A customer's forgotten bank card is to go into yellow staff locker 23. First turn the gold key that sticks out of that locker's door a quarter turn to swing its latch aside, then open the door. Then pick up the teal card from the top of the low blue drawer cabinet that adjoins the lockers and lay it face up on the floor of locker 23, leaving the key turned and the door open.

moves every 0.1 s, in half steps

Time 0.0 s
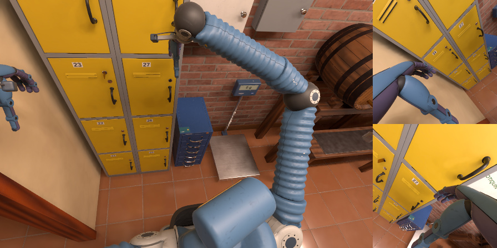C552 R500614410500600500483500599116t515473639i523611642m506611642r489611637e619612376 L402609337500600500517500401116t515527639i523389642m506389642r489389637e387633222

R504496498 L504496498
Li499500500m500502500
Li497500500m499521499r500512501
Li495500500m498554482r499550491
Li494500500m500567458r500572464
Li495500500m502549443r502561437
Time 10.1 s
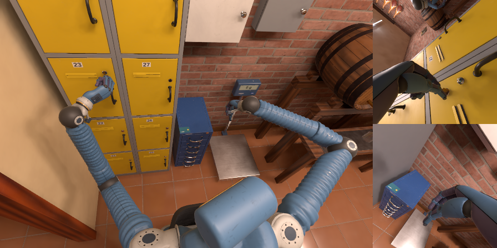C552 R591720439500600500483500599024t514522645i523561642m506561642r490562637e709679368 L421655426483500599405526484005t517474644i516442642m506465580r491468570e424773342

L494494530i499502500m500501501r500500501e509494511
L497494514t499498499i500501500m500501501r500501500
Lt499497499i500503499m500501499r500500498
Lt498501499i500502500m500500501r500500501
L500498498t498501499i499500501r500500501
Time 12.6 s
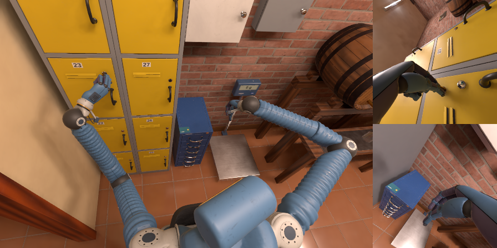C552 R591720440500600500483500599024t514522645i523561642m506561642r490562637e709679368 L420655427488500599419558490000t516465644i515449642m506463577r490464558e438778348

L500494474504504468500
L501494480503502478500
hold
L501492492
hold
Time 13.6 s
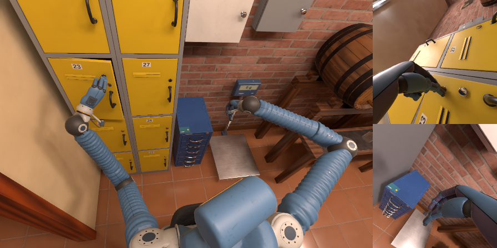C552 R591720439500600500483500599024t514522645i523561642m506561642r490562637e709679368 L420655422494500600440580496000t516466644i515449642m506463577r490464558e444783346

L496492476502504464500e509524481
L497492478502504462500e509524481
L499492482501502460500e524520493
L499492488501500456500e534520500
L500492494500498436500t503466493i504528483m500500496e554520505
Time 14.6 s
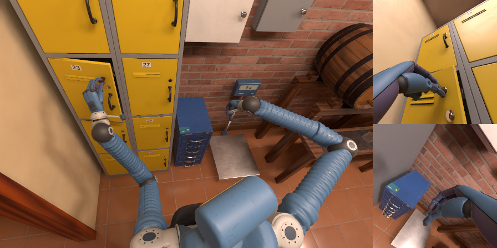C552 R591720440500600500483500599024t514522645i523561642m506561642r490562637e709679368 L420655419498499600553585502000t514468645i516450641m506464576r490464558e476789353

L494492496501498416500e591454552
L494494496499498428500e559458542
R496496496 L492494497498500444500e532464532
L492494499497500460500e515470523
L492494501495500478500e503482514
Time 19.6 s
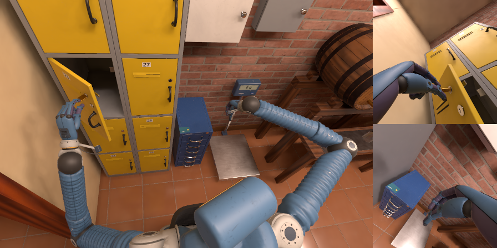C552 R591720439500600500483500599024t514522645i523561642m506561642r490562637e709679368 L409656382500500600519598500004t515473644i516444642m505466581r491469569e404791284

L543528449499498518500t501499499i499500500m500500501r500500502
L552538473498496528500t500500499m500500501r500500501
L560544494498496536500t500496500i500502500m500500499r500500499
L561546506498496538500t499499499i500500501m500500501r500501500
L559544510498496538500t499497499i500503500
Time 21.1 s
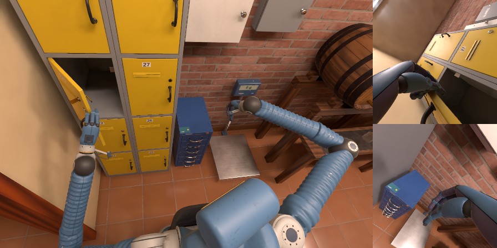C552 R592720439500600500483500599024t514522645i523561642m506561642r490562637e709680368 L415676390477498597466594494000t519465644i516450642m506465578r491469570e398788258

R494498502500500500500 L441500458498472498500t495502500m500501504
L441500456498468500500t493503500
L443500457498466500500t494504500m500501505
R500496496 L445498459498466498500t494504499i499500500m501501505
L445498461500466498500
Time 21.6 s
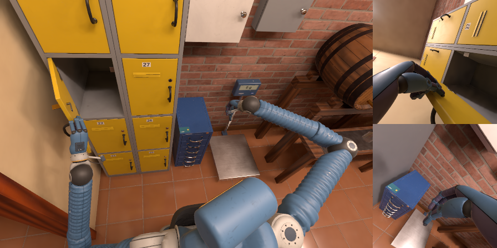C552 R591720439500600500483500599024t514522645i523561642m506561642r490562637e709680368 L399677378450500587470594483000t515467644i516450642m506466581r491468571e408798259

L450498467500470500500
L460496474500476500500t499501500m500499501
L467494478500480500500t500501500m499499501
L469496482500480500500t500500499
L471498486500482500500t499500500
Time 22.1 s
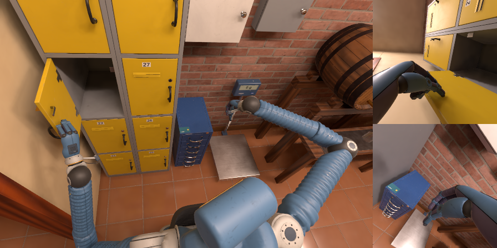C552 R591720439500600500483500599024t514522645i523561642m506561642r490562637e709680368 L388677372433500574474594477000t516466644i515449642m505466581r491468571e414803264

L473498488500484500500
L479496489500488500500m499499501
hold
Li501500500
L500498498m499500501
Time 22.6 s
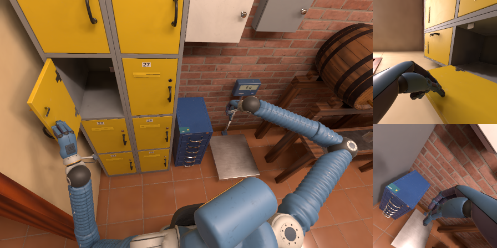C552 R591720439500600500483500599024t514522645i523561642m506561642r490562637e709680368 L384677370428500570476594475000t516467644i516449642m505465581r491468571e416804267

hold
Li501500500m499500501
hold
Lm499500500
L500498498
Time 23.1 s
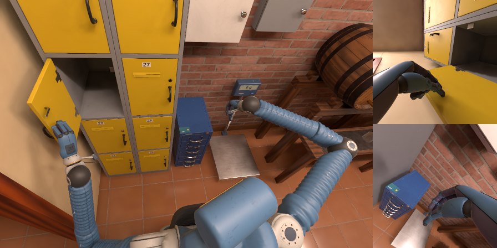C552 R591720439500600500483500599024t514522645i523561642m506561642r490562637e709680368 L384677371428500570476594475000t516467644i518450642m503466581r491468571e416804267

hold
hold
L500496498m499500500
L500500498
L506514496
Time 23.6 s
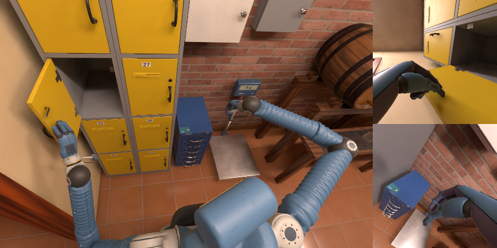C552 R591720439500600500483500599024t514522645i523561642m506561642r490562637e709680368 L384678371428500570476594475000t515467644i518450642m503465581r491468571e416805267

L512532493i501500500m499500501
L517556489
L523574483500502500500m499500500
L524580468500510504500m499500500
L523574454499518508500
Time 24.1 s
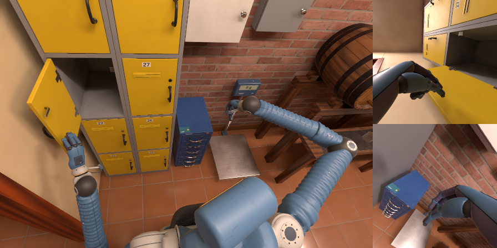C552 R591720439500600500483500599024t514522645i523561642m506561642r490562637e709680368 L389695366432499573473593476000t515467644i519450642m502465582r491468571e431814253

L519558447495522508500i501500500m499500500e510482337
L515540447495524508500m499500500
L513532451495526510500m498500500
L513530453495526510500i500499500
L511526451495524508500
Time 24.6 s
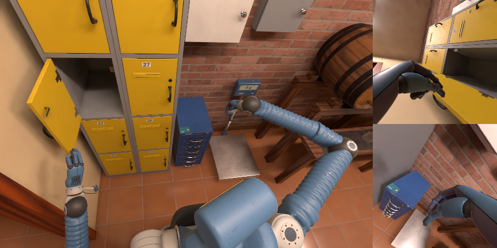C552 R591720439500600500483500599024t514522645i523561642m506561642r490562637e709680368 L394706353450498587460589479000t515467644i520451642m500465582r491468571e428801209

L511524451497524508500i500499500
L511524453497526510500m499500500e480396377
L513524453495526510500i501499501e487396391
L515528447495528510500m498500500r500501499e496400402
L515528445495528510500r499501499e501404416
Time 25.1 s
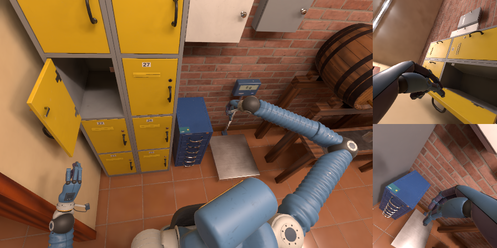C552 R591720439500600500483500599024t514522645i523561642m506561642r490562637e709680368 L399714341472498596448584487000t515467644i521450643m500465582r491468571e424773176

L509526455495524508500i501500500e500424440
L508514469496518506500
L503508486m500499500r499501500
L500500496500502502500m500499500
R502498498
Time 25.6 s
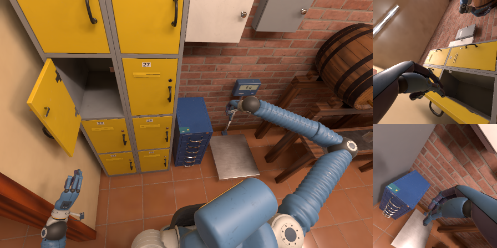C552 R591720439500600500483500599024t514522645i523561642m506561642r490562637e709680368 L401717336483500599443582490000t515467644i522450643m499465582r489468571e424761167

L502496498
hold
hold
hold
L502496498
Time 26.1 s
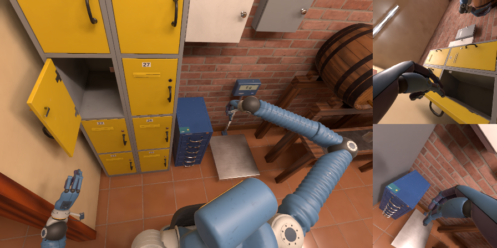C552 R591720439500600500483500599024t514522645i523561642m506561642r490562637e709680368 L401717336483500598443582490000t515467644i522450643m499465582r489469571e424761167

Lm501500500
hold
R500496498 Lr500500499
hold
R500498498
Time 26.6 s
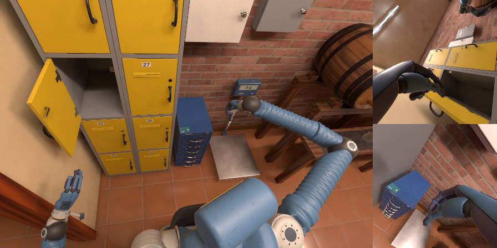C552 R591720439500600500483500599024t514522645i523561642m506561642r490562637e709680368 L401717335483500598443582490000t515467644i522450643m501465581r489469571e424761167

R498500496498502504500
R490504493495504508500e502500500
R483506489493506514500e498496500 Li499500500r501500500
R477508487489508519500
R469512484483510523500
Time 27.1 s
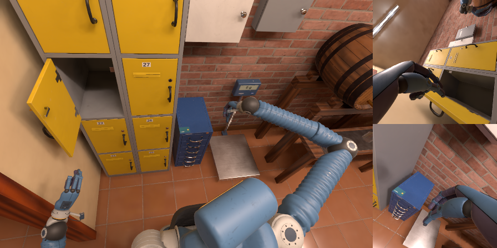C552 R586722437488599493488505599024t514522645i523561642m506561642r490562637e709680368 L401717335483500598443582490000t515467644i521450643m501465581r489468571e424761167

R463516480480512529500e498512504
R456512477476516534500e500506502
R452510473472520538500e500508502
R448508471467524542500e500510502 L502496498
R446506471463528544500e500512502
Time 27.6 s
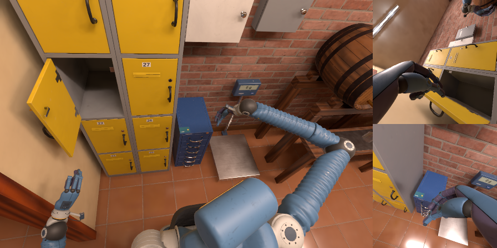C552 R571725429454585474500529596024t514522645i523561642m506561642r490562637e709682369 L401717335483500598443582490000t515467644i521450643m501465581r489468571e425761167

R444500473457532547500e496514504
R440494476451534549500e499516508 Li499500500
R443486480445538550500e498512506
R445480485439542550500e500516504
R449478493433546550500e500520504
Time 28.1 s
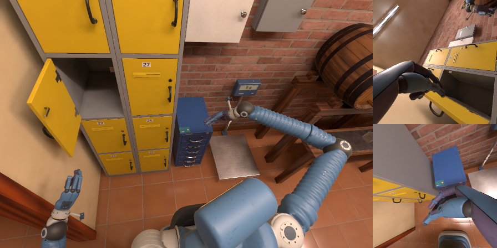C552 R553720424414539467507573568024t514522645i523561642m506561642r490562637e708685370 L401717335483500598443582490000t515467644i521450643m501465581r489468571e424761167

R456476503427548549500e500520504 Lm499500500
R463474512423550549500e498518504 Lr501500500
R469476524417552547500e500520504
R478480535413554546500e498516504 Li501500500
R489486545409554546500e498522504 Lr499500500
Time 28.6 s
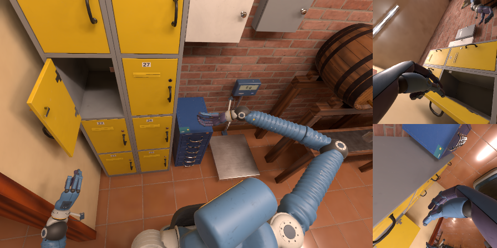C552 R543712433401485507485599500024t514522645i523561642m506561642r490562637e707690372 L401717336483500598443582490000t515467644i521450643m500465581r490468571e424761167

R497492550407554544500e496520504 Lm499500500
R508512556403552544500e498526504
R514512559403552544500e500518502
R522536561402552542500 Lr501500500
R526538559402550542500
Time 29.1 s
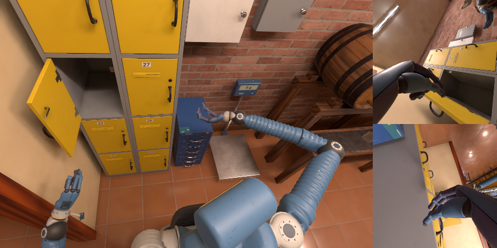C552 R548717452429484568436554445024t514522645i523561642m506561642r490562637e707694373 L401717336483500598443582490000t515467644i522450643m500465582r489468571e424762167

R531554554402550542500
R535562550406550542500 Lr500501500
R537566542410548540500 Lr499501500
R536570534412548540500
R536574526416548539500e498516502
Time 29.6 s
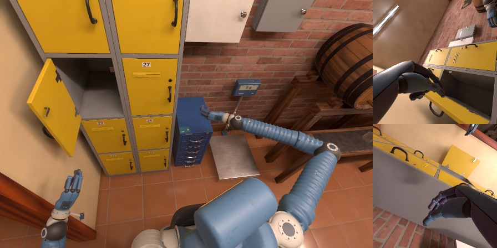C552 R558738465463535586407480468024t514522645i523561642m506561642r490562637e707700373 L401717335483500598443582490000t515467644i522450643m500465582r489469571e424761167

R537576518422546537500e496518502
R537572512428546535500e496516502 Li501500500
R534572506434544532500e498514502
R530566502440542530500e498514502
R528560498446540527500e496516502
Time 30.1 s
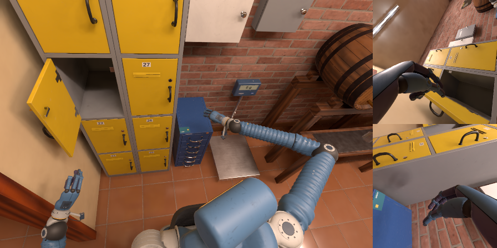C552 R568760466477574563418451528024t514522645i523561642m506561642r490562637e706703373 L401717336483500598443582490000t515467644i523450643m500465582r489469571e424762167

R528556496451538525500e496512502
R524550493457534521500 Li499500500
R521544491461530516500
R517536491469528514500
R515530491475524512500e496510502
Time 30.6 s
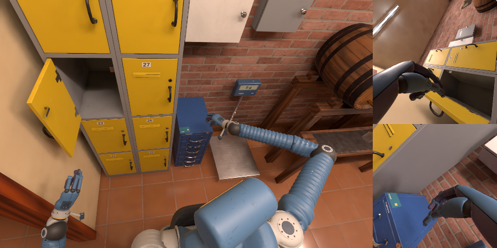C552 R573773463478589540440455567024t514522645i523561642m506561642r490562637e706706373 L401717335483500598443582490000t515467644i522450643m500465582r489469571e424761167

R511524491481518509500e498502502
R508512496486512507500e498498502
R506508496492508504500
hold
hold
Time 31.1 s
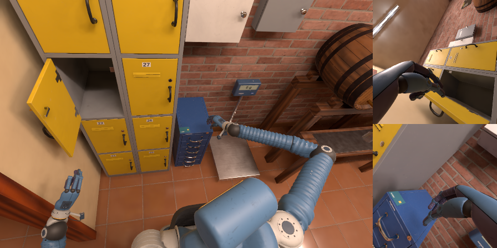C552 R575777462477591533448459575024t514522645i523561642m506561642r490562637e706707373 L401717335483500598443582490000t515467644i522450643m500465582r489469571e424761167

hold
R486504503i500499500r500499500
R468516508t501505500i500497499m500499499r500498500
R449528513t501500500i500499500m500499500r500499500
R437536516t500503499i500497500m500496500r500497500e445528546
